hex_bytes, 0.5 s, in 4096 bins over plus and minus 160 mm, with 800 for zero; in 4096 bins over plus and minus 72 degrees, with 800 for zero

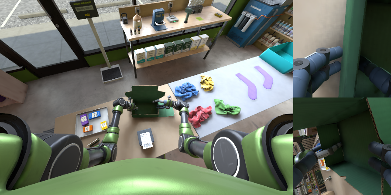R 87 823 403, -84 50 20, 49 86 -10, 73, tips 0 -46 145, 12 44 147, -12 44 147. L -137 910 387, 1 98 19, 100 -1 1, 16, tips 0 26 146, 12 -7 147, -12 -7 147. Base. Head 0 60. Camera 1735, 0 87 50, 100 0 0

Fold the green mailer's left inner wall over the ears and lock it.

8017FE8058008008004168008008008008087EE800800800803802815800800800FFF8006FE7898008D57988008DF791800800800800800
